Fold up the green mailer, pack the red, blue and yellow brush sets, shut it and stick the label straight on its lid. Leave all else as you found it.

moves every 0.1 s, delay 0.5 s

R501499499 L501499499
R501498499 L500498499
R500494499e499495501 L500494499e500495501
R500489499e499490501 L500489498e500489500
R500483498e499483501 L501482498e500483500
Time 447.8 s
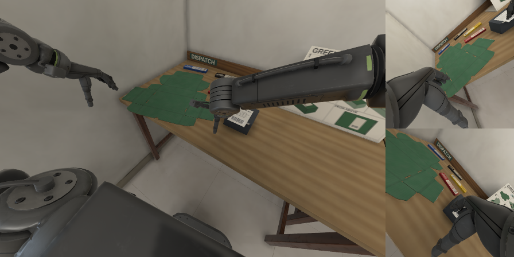C550 R530588333500600500542500591081t513490603i518589604m503590605r489590602l476588586e580512274 L432563341500600500459500409081t513510603i518411604m503410605r489410602l476412586e385530256 E524549

R501477498e500478500 L501476498e500477500
R501471498e500474499 L501470499e500474501
R501467499e500471499 L501466499e500473502
R500466499e500471499 L500466499e500473502
R500469499e500472500 L500470499e500473501
R500471499e499473501 L501472498e500473501
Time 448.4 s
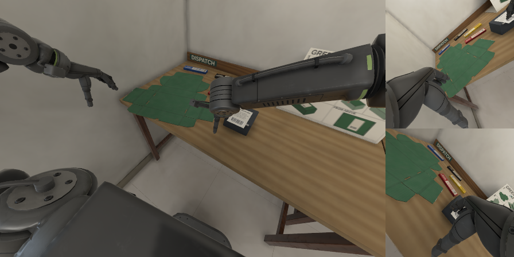C550 R530588333500600500542500591081t513490603i518589604m503590605r489590602l476588586e580512274 L432563341500600500459500409081t513510603i518411604m503410605r489410602l476412586e385530256 E524549

R500472499e499473501 L501472498e500472500
R501473498e499473501 L501472498e500472500
R501472498e499472500 L501471499e500472501
R501472498e499473501 L501472499e500473501
R500471499e499473500 L500471499e500473501
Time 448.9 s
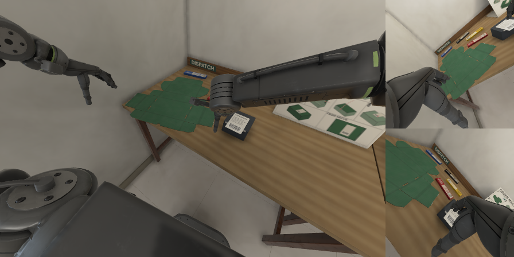C550 R530586333500600500541500591081t513490603i518589604m503590605r489590602l476588586e580510274 L432561341500600500459500409081t513510603i518411604m503410605r489410602l476412586e385529257 E524549

R500473499e499475501 L500473498e500474500
R500474499e499475501 L500474498e500474500
R501473498e500474501 L501473498e500474501
R501472498e500473501 L501471499e500473501
R501472498e499473501 L501472499e500473501
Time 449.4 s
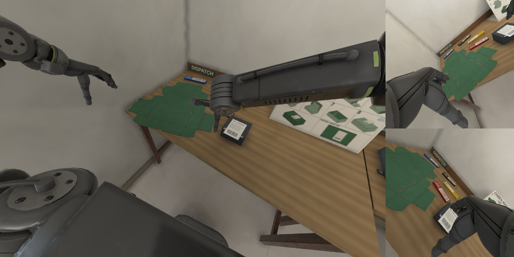C550 R531586333500600500541500591081t513490603i518589604m503590605r489590602l476588586e580510274 L432561341500600500459500409081t513510603i518411604m503410605r489410602l476412586e385529257 E524549

R500472499e499473501 L501472499e500473501
R500473499e499473501 L501473498e500473500
R500472499e499473501 L501472498e500473500
R501472498e500473500 L500471498e500473500
R501472498e500473500 L500472498e500473501
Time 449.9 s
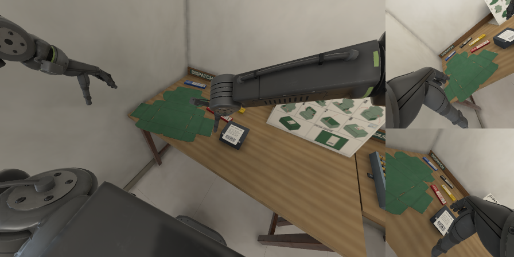C550 R531586333500600500541500591081t513490603i518589604m503590605r489590602l476588586e580511273 L432561341500600500459500409081t513510603i518411604m503410605r489410602l476412586e385530257 E524549

R501472498e500473501 L500472498e500473501
R501473499e499473501 L501472498e500472501
R501475499e499474502 L501475499e500472500
R500480499e498477503 L501479499e500474500
R500486498e498483502 L501486499e500481500
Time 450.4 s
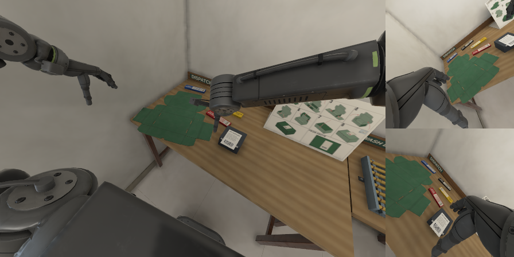C550 R530586333500600500541500591081t513490603i518589604m503590605r489590602l476588586e580510273 L432561341500600500459500409081t513510603i518411604m503410605r489410602l476412586e385529256 E524549

R500492498
L500496498
hold
hold
hold
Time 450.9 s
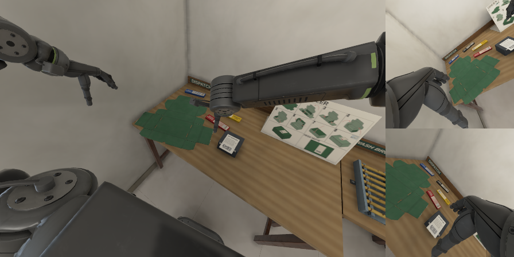C550 R531587333500600500542500591081t513490603i518589604m503590605r489590602l476588586e580512274 L432562341500600500459500409081t513510603i518411604m503410605r489410602l476412586e385530256 E524549

R501495498e500497501 L501495498e500497501
R501488499e500490501 L501487498e500490501
R501479499e500481500 L501478498e500482501
R501472498e500475499 L501471498e500476502
R501469498e500472499 L501469498e500474502
R501471498e500473501 L501471499e500473501
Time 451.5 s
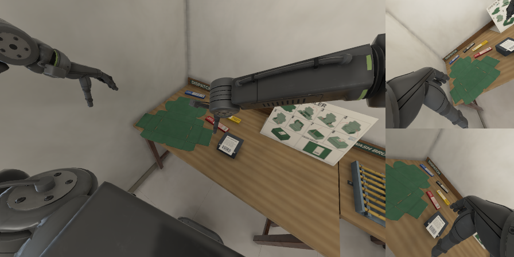C550 R530588333500600500541500591081t513490603i518589604m503590605r489590602l476588586e579512274 L432563341500600500459500409081t513510603i518411604m503410605r489410602l476412586e385530256 E524549

R500479498e499478502 L501479499e500476501
hold
hold
R501498499 L500498498
hold
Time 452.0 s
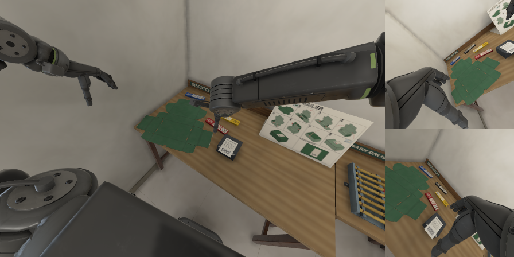C550 R531587333500600500541500591081t513490603i518589604m503590605r489590602l476588586e580512274 L432562341500600500459500409081t513510603i518411604m503410605r489410602l476412586e385530256 E524549

hold
hold
hold
L502500500500501500500
L504502504500503500500
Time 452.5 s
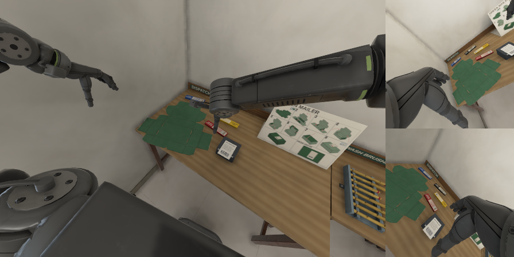C550 R530588333500600500541500591081t513490603i518589604m503590605r489590602l476588586e580512274 L432563341500600500459500409081t513510603i518411604m503410605r489410602l476412586e385530256 E524549

L507507510500506501500
L512512517500509501500
L518519524499512502500e499516541
L524526531499516502500e500524550
L532534536499519502500e504530559
L540543538499522502500e511537567
L550551539499525501500
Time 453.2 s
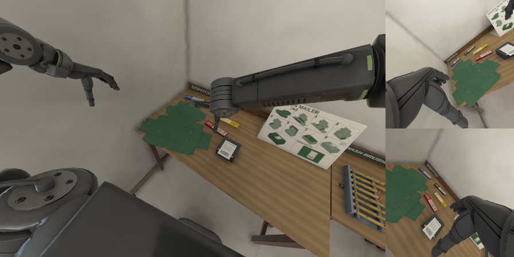C550 R531588333500600500541500591081t513490603i518589604m503590605r489590602l476588586e580512274 L433564342500600500456500410081t513510603i518411604m503410605r489410602l476412586e385530258 E524549

L561560537499527501500
L572568532498529501500
L582575525498530501500
L591580515498532500500
L599583504499533500500e566570554
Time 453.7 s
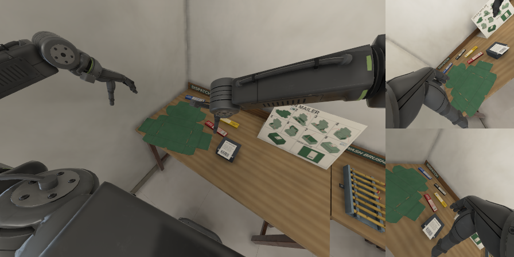C550 R531588333500600500541500591081t513490603i518589604m503590605r489590602l476588586e580512274 L445577356497600498435496424081t513510603i518411604m503410605r489410602l476412586e387543283 E524549

L606584490499533499500e574570544
L610582477499533498500e580569533
L611577464499532498500e584565522
L609569453499531497500e585559511
L604561444499530497500e583553501
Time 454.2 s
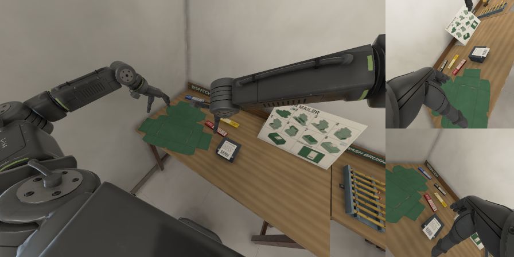C550 R531588333500600500542500591081t513490603i518589604m503590605r489590602l476588586e580512274 L470602367495600496412493452081t513510603i518411604m503410605r489410602l476412586e400561305 E524549

L597551439500528496500e579545493
L588542437500526496500e573538487
L577532439501523495500e565531484
L565524443501520495500e556524483
L552517451500516496500e545518484
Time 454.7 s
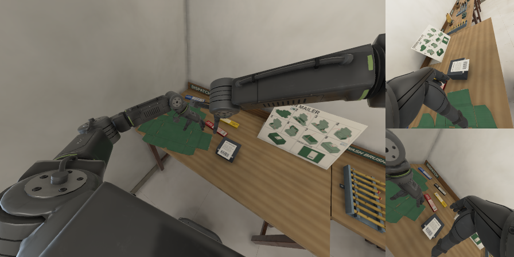C550 R530588333500600500541500591081t513490603i518589604m503590605r489590602l476588586e579512273 L512634359494600495400494495081t513510603i518411604m503410605r489410602l476412586e431587318 E524549

L539511462500512497500e535512487
L526506474500508498500
L514503485
hold
hold
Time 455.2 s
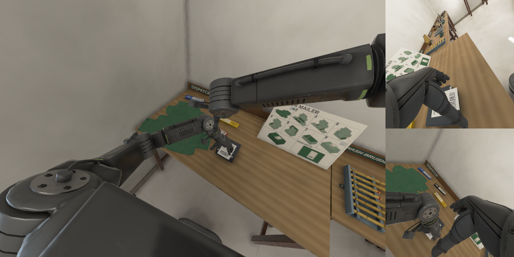C550 R530588333500600500542500591081t513490603i518589604m503590605r489590602l476588586e579512274 L545651335498600496404499529081t513510603i518411604m503410605r489410602l476412586e458602314 E524549

hold
hold
hold
hold
L500499498
